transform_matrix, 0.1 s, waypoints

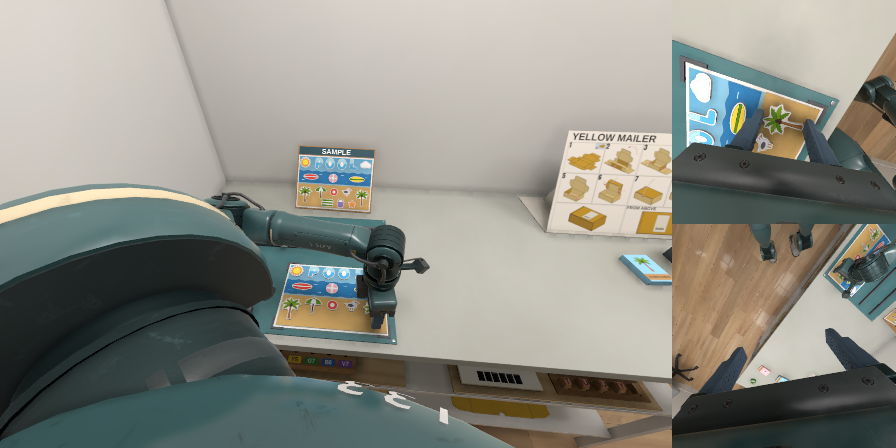R 408 -85 505, 0 0 -100, 0 100 0, 110. L 356 205 21, 0 0 -100, -69 -72 0, 56. Base. Head 45 42. Camera 88 59 548, 53 52 -67, 71 -71 0
right matrix: -1.000 0.000 0.000 0.408 0.000 1.000 0.000 -0.085 0.000 0.000 -1.000 0.505; gripper: 0.110
left matrix: 0.724 -0.689 0.004 0.356 -0.689 -0.724 -0.003 0.205 0.005 0.000 -1.000 0.021; gripper: 0.056
base: 0.000 0.000 0.000
head: 0.785 0.735

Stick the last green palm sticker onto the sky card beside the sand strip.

left matrix: 0.732 -0.681 -0.001 0.357 -0.681 -0.732 -0.001 0.205 0.000 0.002 -1.000 0.017; gripper: 0.054
base: 0.001 0.000 -0.001
head: 0.778 0.731
